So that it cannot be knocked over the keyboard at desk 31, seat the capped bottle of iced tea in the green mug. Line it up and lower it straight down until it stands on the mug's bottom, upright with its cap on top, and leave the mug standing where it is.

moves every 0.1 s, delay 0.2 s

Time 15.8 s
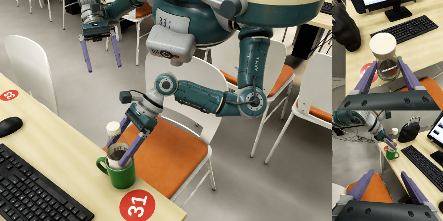C542 R454616428524565428405499468080e443611515 L466643363442571460444500583065e554615384

hold
hold
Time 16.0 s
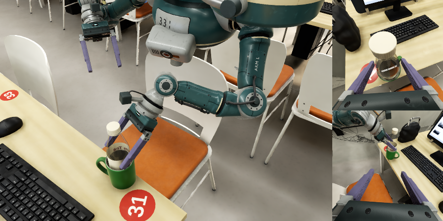C542 R454616428524565428405499468080e443611515 L466643363442571460444500583080e554616384

L504493502
L510483507
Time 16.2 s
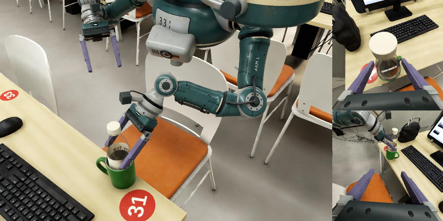C542 R454616428524565428405499468080e443611515 L466643363442571460444500583080e554616384

L517470512
L524459516
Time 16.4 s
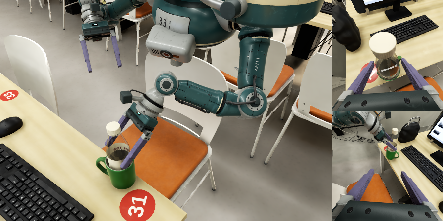C542 R454616428524565428405499468080e443611515 L467642364442571460444500583080e555615384

L527452519
L529450520e503480485
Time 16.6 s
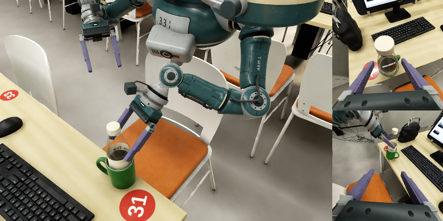C542 R454616428524565428405499468080e443611515 L470636366441571460444500583080e556614383

L526455518e502472481
L522462514e503467480
